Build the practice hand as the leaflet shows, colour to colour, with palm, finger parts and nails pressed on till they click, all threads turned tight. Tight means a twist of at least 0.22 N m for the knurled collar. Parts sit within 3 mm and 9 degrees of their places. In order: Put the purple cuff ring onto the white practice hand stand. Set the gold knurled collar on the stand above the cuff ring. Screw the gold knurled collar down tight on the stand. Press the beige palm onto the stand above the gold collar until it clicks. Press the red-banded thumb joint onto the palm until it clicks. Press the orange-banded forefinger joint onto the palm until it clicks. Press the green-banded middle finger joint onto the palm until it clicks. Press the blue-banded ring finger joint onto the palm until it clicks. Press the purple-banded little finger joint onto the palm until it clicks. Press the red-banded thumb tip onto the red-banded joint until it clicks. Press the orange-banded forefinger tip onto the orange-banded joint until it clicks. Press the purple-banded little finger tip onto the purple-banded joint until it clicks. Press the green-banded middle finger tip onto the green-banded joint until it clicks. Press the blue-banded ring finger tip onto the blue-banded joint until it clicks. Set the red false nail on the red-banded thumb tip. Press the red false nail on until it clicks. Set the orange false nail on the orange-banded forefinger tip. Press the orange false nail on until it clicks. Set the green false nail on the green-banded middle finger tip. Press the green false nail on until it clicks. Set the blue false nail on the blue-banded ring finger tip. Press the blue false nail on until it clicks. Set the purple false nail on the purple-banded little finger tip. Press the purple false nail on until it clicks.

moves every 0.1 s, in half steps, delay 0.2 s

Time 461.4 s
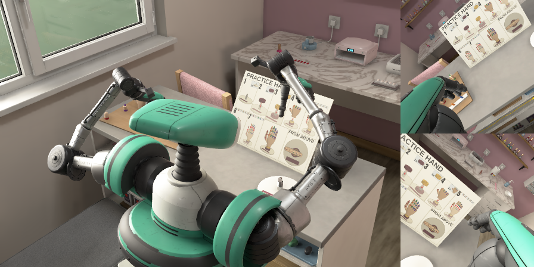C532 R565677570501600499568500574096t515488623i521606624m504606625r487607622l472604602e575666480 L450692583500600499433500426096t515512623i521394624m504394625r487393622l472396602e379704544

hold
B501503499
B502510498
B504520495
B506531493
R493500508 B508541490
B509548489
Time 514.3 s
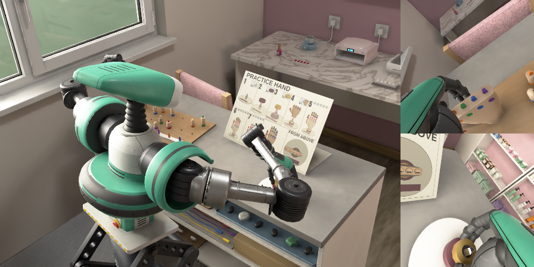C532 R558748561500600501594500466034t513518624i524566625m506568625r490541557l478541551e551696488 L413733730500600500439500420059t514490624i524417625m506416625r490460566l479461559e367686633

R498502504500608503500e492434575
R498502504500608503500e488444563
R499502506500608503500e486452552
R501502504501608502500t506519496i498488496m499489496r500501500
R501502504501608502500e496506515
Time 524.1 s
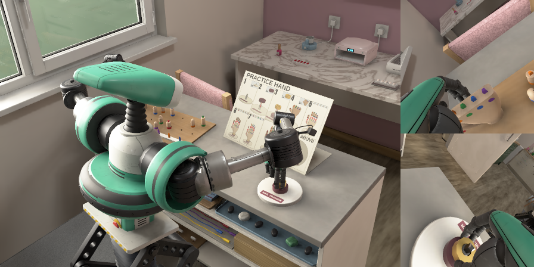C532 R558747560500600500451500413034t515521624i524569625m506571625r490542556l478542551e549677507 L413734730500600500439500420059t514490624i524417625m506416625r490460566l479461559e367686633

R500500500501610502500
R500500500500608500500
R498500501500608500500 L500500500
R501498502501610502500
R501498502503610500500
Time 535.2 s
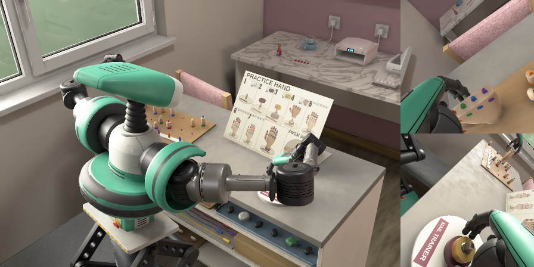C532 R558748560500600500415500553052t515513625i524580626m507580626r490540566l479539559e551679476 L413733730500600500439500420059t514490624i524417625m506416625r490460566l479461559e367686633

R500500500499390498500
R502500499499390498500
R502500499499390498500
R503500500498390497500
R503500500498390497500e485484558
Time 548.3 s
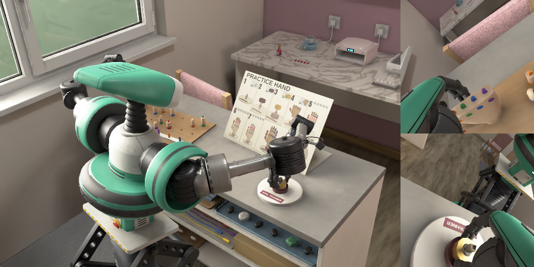C532 R558748560500600500409500459033t516522624i523568625m511571625r490543556l478542551e551679498 L413733730500600500439500420059t514490624i524417625m506416625r490460566l479461559e367686633

R500498503500582500500t505544481i498478493m494476490l500501499
R500498503501556502500t503537486i499482495m494479492
R501498502503526500500t503542482i498479493m495477490
Rt502540484i498481493m498479491
Rt502544480i497479492m499477490
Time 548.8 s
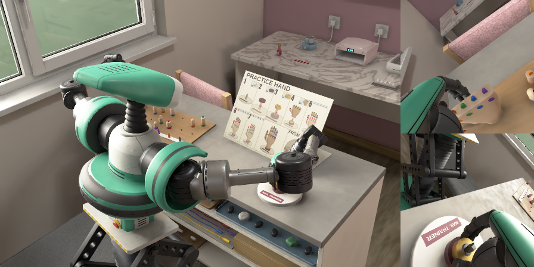C532 R557749560500600500404500527032t519522624i524568625m507570625r490543555l478542551e552680483 L413733730500600500439500420059t514490624i524417625m506416625r490460566l479461559e367686633

R500498503500500500500t503549476i496475491m499473488
R501498502500508500500t502550475
R501498502500520500500
R500498503500530500500i497475490m497473487
R500498503500534500500
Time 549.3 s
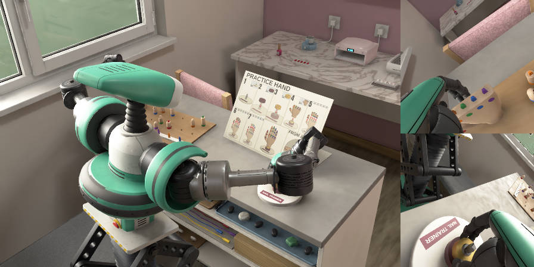C532 R557749560499600500405500532032t518522624i524568625m508570626r490543555l478542550e551680481 L413733730500600500439500420059t514490624i524417625m506416625r490460566l479461559e367686633

R500498503502534499500
R498496501502532499500i494478492m496472487
R500496503502524499500
R500496503500512500500t509550474m494471486
hold
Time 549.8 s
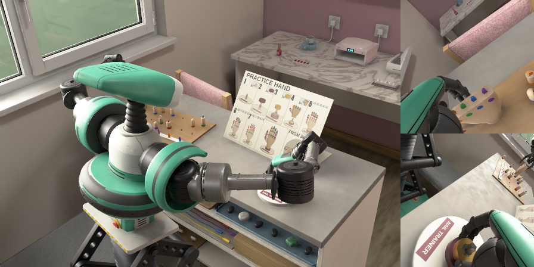C532 R557749560500600500419500558032t513522624i526566625m513571625r490543555l478542550e550680473 L413733730500600500439500420059t514490624i524417625m506416625r490460566l479461559e367686633

hold
R501498504500502497500t510550474i496477490m507478490
R500498503500514497500
R498498501500524500500
R497498500500518500500t508550474m504476489
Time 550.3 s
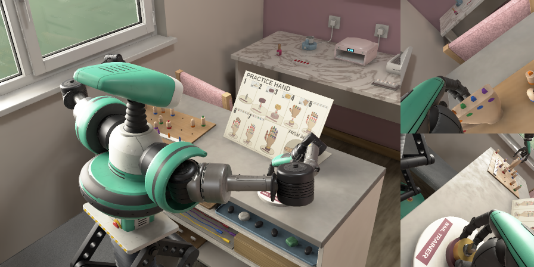C532 R557749560500600500421500562030t515522624i525567625m500568625r490543555l478542550e550680472 L413733730500600500439500420059t514490624i524417625m506416625r490460566l479461559e367686633

hold
Rt504548475i495477491m502473488
hold
Rt502539484i496483494m499479491
Rt500514497i498495499m499492498
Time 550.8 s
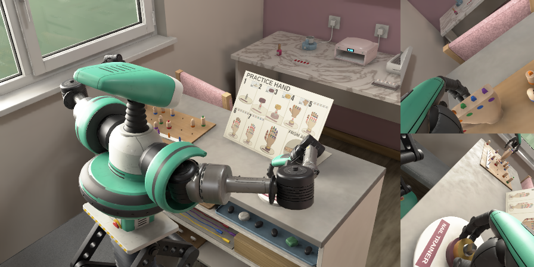C532 R557749560500600500429499570030t518523624i527565625m507571626r490543555l478542550e549680469 L413733730500600500439500420059t514490624i524417625m506416625r490460566l479461559e367686633

Rt500499500i499501500m499500500
Ri499502500m500501500
R500498500t500499500i499502500m501502500
Ri500502500m501502500
R499500498500500500500t499496499i500506500m500505500r500499501l500499501
Rt498492499i499512500m500508499r500499502l500499502
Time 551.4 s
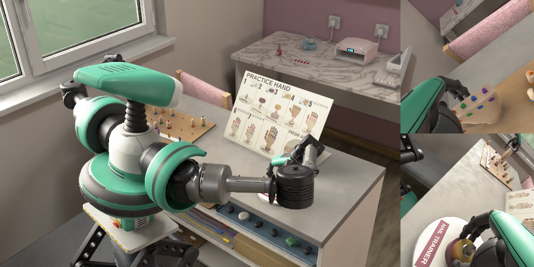C532 R556748560500600500428500570036t518519624i526568625m506573626r490543555l478542550e549679470 L413733730500600500439500420059t514490624i524417625m506416625r490460566l479461559e367686633

R500500500t497494500i498509500m500506499r500498506l500499504
Rt498498500i498504500m500501499r500499504l501498506e501494504
Rm500499500r500498506l501499503
Rt499502500r500499505l500500502
R499500498500498500500l500500502
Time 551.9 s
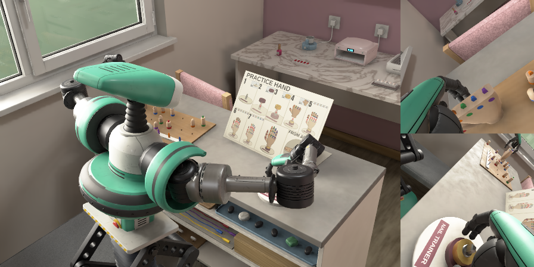C532 R557748560500600500428500570050t516514624i524578625m506579625r490541561l478540556e549679470 L413733730500600500439500420059t514490624i524417625m506416625r490460566l479461559e367686633

R500500500500488500500r500500502
R502500499500476500500r500500501
R503498500500468500500l501500501
R501498502500464500500
R501498502500464500500
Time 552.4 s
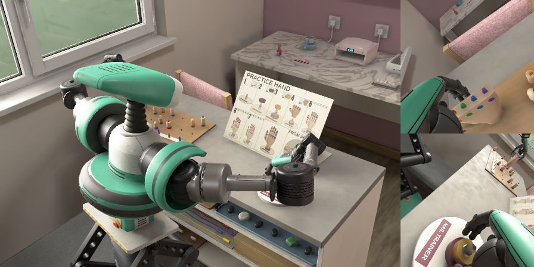C532 R557748560500600500419500559049t515515624i524578625m506579625r490540566l478540558e550679473 L413733730500600500439500420059t514490624i524417625m506416625r490460566l479461559e367686633

R501500502499468498500l500499501
R501500502499480498500
hold
hold
hold
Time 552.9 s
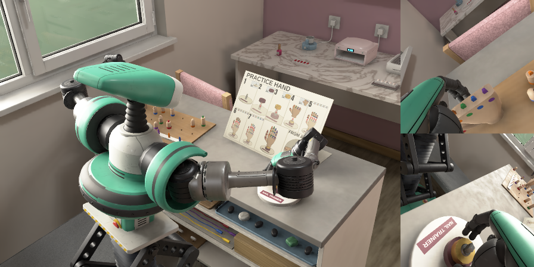C532 R557748560500600500408500539049t515515624i524578625m506579625r490540566l478539559e551680480 L413733730500600500439500420059t514490624i524417625m506416625r490460566l479461559e367686633

Rt500505500i500495500m500495500
hold
Ri500496500m500495500
Rt500503500i500496500m500495500
Rt500498500i500496500m500495500
Ri500496500m500495500
Ri500496500m500501500
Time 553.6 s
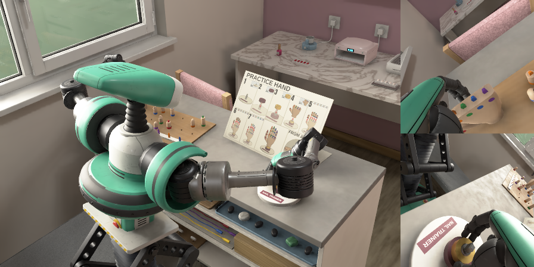C532 R557748560500600500408500539038t515519624i524572625m506572625r490540566l478539559e551680480 L413733730500600500439500420059t514490624i524417625m506416625r490460566l479461559e367686633

Ri500499500
Rt501520497i499492498m500490497r500500499l501500499
Rt503537489i498484495m499481493r500500497l501500497
Rt504542484i497479493m499479491
Rt503536488i497482495m499481493r500500497l501500497
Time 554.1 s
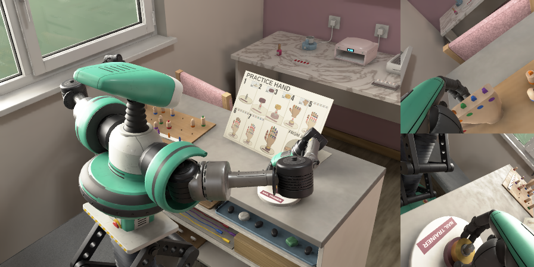C532 R557748560500600500408500539034t515521624i524569625m506570625r490540565l479539558e551680480 L413733730500600500439500420059t514490624i524417625m506416625r490460566l479461559e367686633

Rt503536487i497481494m500480492r500500497l501500498
Rl500500498
Rt504541483i498478493m500478491r500500497l500500498
Rl500500498
Rr500501497l500501498
Rt505545480i496476491m499475489l500501498
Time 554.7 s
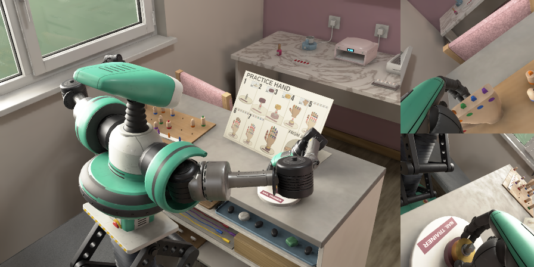C532 R557748560500600500408500539032t515521624i524568625m506570625r490540560l479539554e551679480 L413733730500600500439500420059t514490624i524417625m506416625r490460566l479461559e367686633

Rt506549476i496474490m499473488
Rr499501499l500501499
hold
Rm502473487r500501499l500501499
hold
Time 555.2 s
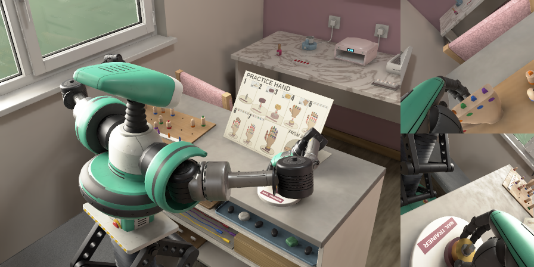C532 R557748560500600500408500539032t515522624i525568625m503569625r490541557l478541552e551680480 L413733730500600500439500420059t514490624i524417625m506416625r490460566l479461559e367686633

hold
R499500498500508500500t504547478i495475490m506479489r499501499
R500500500500520500500t502540483i495479492m506482492l500501499
R499500498500530500500t502539485i495479493m505482492r500501499
R499500496501534502500t503543481i494477491m502479490
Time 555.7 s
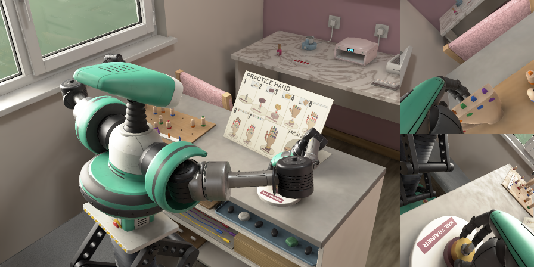C532 R557748560500600500410500543031t516522624i527568625m503567625r490542556l478542551e551679478 L413734730500600500439500420059t514490624i524417625m506416625r490460566l479461559e367686633

R499500498501526502500t505543482
R499500498500514500500l500500501
hold
Rt510542482m500476490
Rt511547478i494475490m500474488
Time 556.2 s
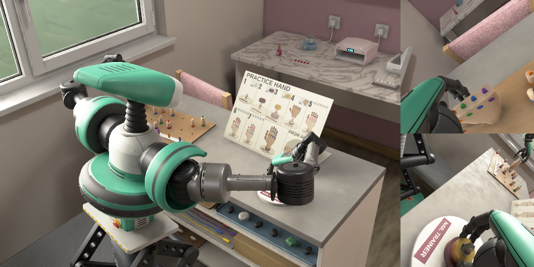C532 R557748560500600500421500561031t510522624i526567625m506570625r490543555l478542550e550679473 L413733730500600500439500420059t514490624i524417625m506416625r490460566l479461559e367686633

R500498500500504500500t512549476i494473489m499473487
R499500498500512500500
R500498500500518500500
R501498502500520500500
R502498503500516500500t515549475m507474487e496490488
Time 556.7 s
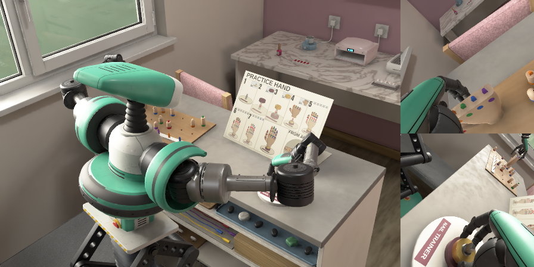C532 R557748560500600500425500566030t508523623i524568625m498567625r490543555l478542551e550679471 L413733730500600500439500420059t514490624i524417625m506416625r490460566l479461559e367686633

R502498503500510500500
hold
Rt515549475i494472488m501475488
hold
hold
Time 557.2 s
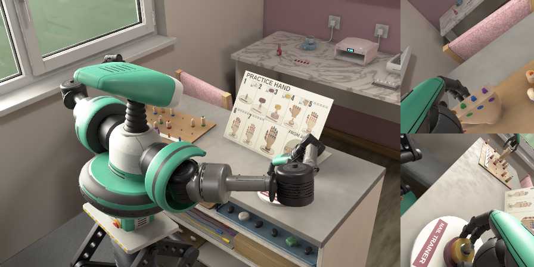C532 R557748560499600500429500570031t509522624i523569625m503568625r490543555l478542551e550678470 L413733730500600500439500420059t514490624i524417625m506416625r490460566l479461559e367686633

Rt512541484i505476493m504480491
Rt504515497i503492499m502494498
Rt499500500i500501500m500501500
R499500496t498499500i499501500m499502500
Rt499499500i499501500
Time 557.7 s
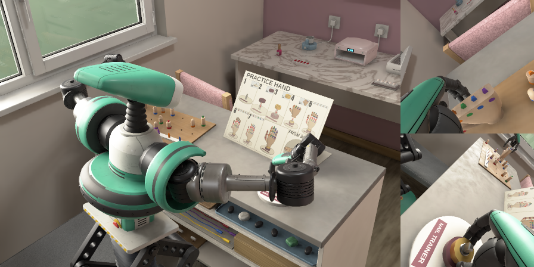C532 R557748561500600500429500571034t510520624i517571625m502568625r490543555l478542551e550678470 L413734730500600500439500420059t514490624i524417625m506416625r490460566l479461559e367686633

Rt500499500i499501500m500502500
Rt501495500i499505500m500505500r500499502l500499501
Rt504492500i503513500m501511500l501498504
Rt504495500i505512500m503509500r500499505
Rt504498500i506505500m504504500l501498505
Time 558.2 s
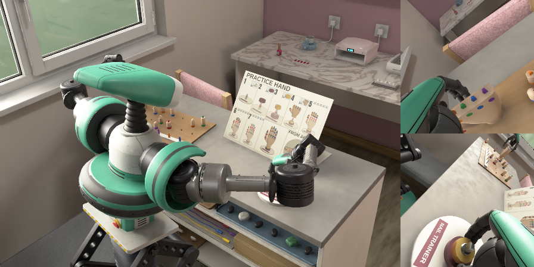C532 R557748560500600500430500571047t510515624i516578625m502575625r490542557l478541552e549678470 L413733730500600500439500420059t514490624i524417625m506416625r490460566l479461559e367686633

Rt502501500i504498500r500499507l500500503
Ri503496500l500500503
Rt501501500i501496500r500499503
Ri501497500r500500502
Rl501500501
